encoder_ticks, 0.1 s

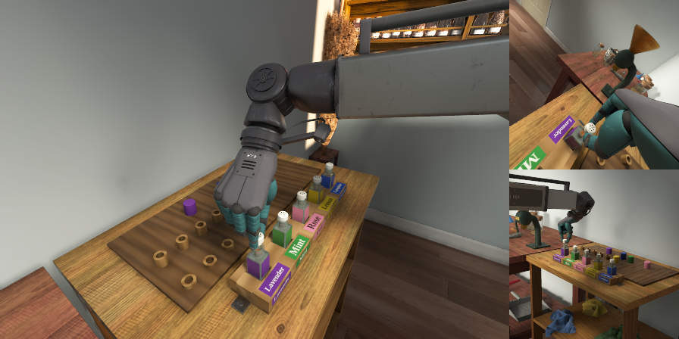R joints -8 83 156 37 -84 -94, 645 195 107, 0 0 -100, -13 99 0, 0, tips 15 31 122, 16 60 122, 7 32 71, -8 28 65, -17 31 57. Torso joints 684. Camera 498 428 367, 47 -75 -46, -85 -52 -2
1960,2992,156,2475,1087,980,0,15,31,122,16,60,122,7,32,71,-8,28,65,-17,31,57,684

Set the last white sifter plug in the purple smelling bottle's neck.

1959,2991,157,2468,1088,982,0,18,45,117,18,49,119,7,33,70,-8,29,63,-17,31,58,684
